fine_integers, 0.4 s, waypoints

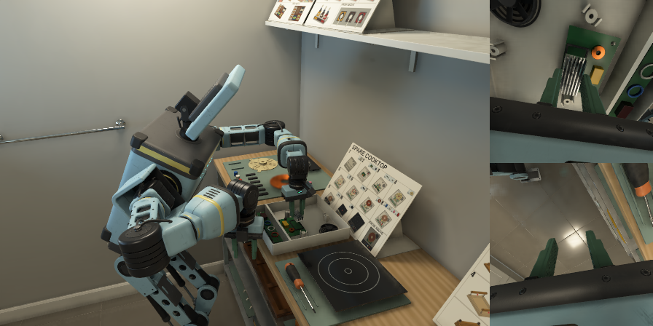R 351 -307 151, 0 1 -100, 100 4 0, 44. L 495 62 71, 0 1 -100, -90 -43 -1, 29. Base. Camera 521 -1174 855, -16 89 -42, 99 16 -4
35124,-30671,15119,-21674,-22584,-76,4357,49471,6172,7082,-26482,16736,11,2872,0,0,0

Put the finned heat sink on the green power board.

35114,-30636,15163,-21674,-22585,-86,4357,49400,5801,4936,-26551,16754,-46,1847,15,14,-5
